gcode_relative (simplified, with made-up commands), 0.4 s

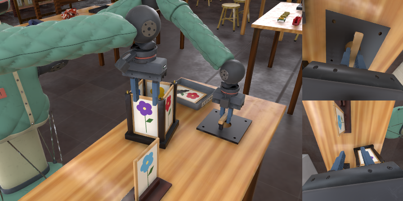R 780 197 276, 0 0 -100, -92 -39 0, 48. L 830 579 35, 0 1 -100, 98 19 0, 16. Camera 1254 -233 657, -62 59 -52, 70 71 -2

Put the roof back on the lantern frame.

T1 G91 G1 X8.3 Y-17.3 Z2.1 A-0.2 B-0.2 C0.0 S51.2
T2 G91 G1 X0.0 Y-0.1 Z0.0 A0.0 B0.0 C0.0 S0.2
